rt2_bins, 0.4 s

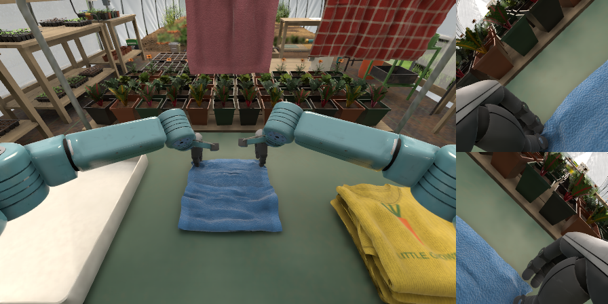R 663 -104 37, 0 -1 -100, 100 0 0, 23, tips 15 28 124, 22 65 125, 4 66 126. L 673 100 18, 1 0 -100, -100 0 -1, 0, tips 16 -37 124, 22 -51 125, 6 -50 125. Base. Head 0 40. Camera 206 0 449, 77 0 -64, 0 -100 0

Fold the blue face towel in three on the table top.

0 129 129 122 128 128 128 194 128 128 128 128 128 128 128 128 128 128 128 128 128 128 128 255 128 128 128 128 128 128 128 128 128 128 128 128 128 128
